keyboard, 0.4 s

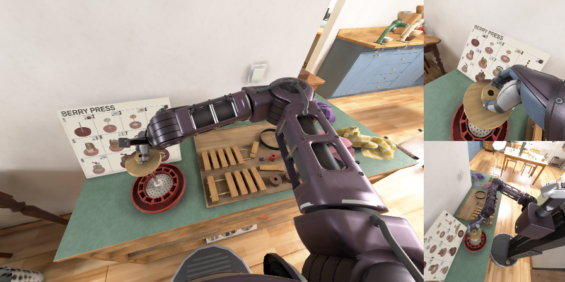R -216 351 263, -41 89 -21, -46 0 89, 28, tips 13 16 105, 20 56 105, 5 57 105, -8 36 47, -18 35 43. Base. Camera 1382, 0 74 68, 100 0 0

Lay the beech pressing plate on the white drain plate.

> f8 w1 x14
